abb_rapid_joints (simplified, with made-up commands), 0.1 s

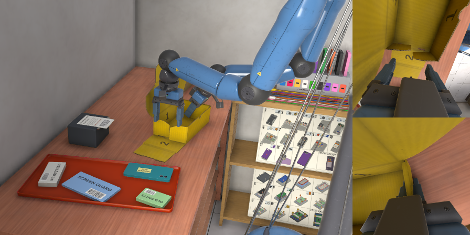R joints -19 4 81 -11 -58 23, 541 -89 22, 49 0 -87, 1 -100 0, 14. L joints -8 14 86 0 -101 -78, 513 156 94, -1 0 -100, -100 -8 1, 81. Torso joints 774. Base. Camera -100 1321 725, 40 -81 -43, -89 -46 4
T_ROB_R: MoveAbsJ [-19.5,4.1,81.1,-10.7,-58.0,22.5], v10, fine, tool0;
T_ROB_R: g_MoveTo 13.8;
T_ROB_L: MoveAbsJ [-7.8,14.0,86.3,0.0,-101.1,-77.7], v10, fine, tool0;
T_ROB_L: g_MoveTo 80.6;
Set_torso [774.5];
Set_base [0.0,0.0,0.0];

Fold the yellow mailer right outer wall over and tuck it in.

T_ROB_R: MoveAbsJ [-19.3,4.7,77.7,-11.6,-54.4,23.6], v150, fine, tool0;
T_ROB_R: g_MoveTo 12.1;
T_ROB_L: MoveAbsJ [-2.5,14.5,85.7,0.1,-101.0,-66.5], v300, fine, tool0;
T_ROB_L: g_MoveTo 40.6;
Set_torso [773.4];
Set_base [-0.1,0.0,0.0];
